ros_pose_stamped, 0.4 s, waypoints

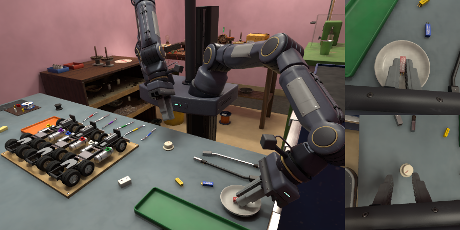R 405 180 98, 25 45 -86, 93 15 35, 32. L 545 502 21, 26 -62 -74, -92 -39 0, 9. Camera 953 610 426, -73 -54 -42, -59 81 -4
right_pose: {position: {x: 0.4050, y: 0.1801, z: 0.0978}, orientation: {x: -0.599, y: -0.756, z: -0.262, w: 0.042}}
right_gripper: {position: 0.0317}
left_pose: {position: {x: 0.5454, y: 0.5022, z: 0.0214}, orientation: {x: 0.777, y: -0.516, z: 0.300, w: 0.200}}
left_gripper: {position: 0.0087}

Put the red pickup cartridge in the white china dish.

right_pose: {position: {x: 0.4052, y: 0.1800, z: 0.0978}, orientation: {x: -0.599, y: -0.756, z: -0.262, w: 0.043}}
right_gripper: {position: 0.0323}
left_pose: {position: {x: 0.5449, y: 0.5031, z: 0.0194}, orientation: {x: 0.777, y: -0.515, z: 0.301, w: 0.201}}
left_gripper: {position: 0.0237}
